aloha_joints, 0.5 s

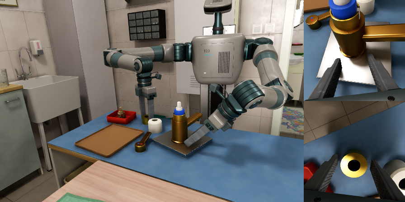R joints 92 54 -95 113 -90 86 -80, 551 -299 23, 0 0 -100, 66 75 0, 71. L joints 67 5 -40 52 -98 93 -69, 730 -54 32, -17 -66 -73, -97 25 0, 57. Torso joints 601. Base. Camera 1423 53 400, -90 -33 -30, -33 94 -6
[1.161, 0.087, -0.705, 0.905, -1.705, 1.623, -1.203, 0.45, 1.605, 0.949, -1.656, 1.972, -1.577, 1.509, -1.402, 0.56, 0.601, 0.000, 0.000, 0.000]

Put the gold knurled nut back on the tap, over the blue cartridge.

[1.149, 0.083, -0.717, 0.897, -1.723, 1.609, -1.216, 0.45, 1.595, 0.942, -1.660, 1.960, -1.583, 1.507, -1.407, 0.25, 0.600, 0.000, 0.000, 0.000]
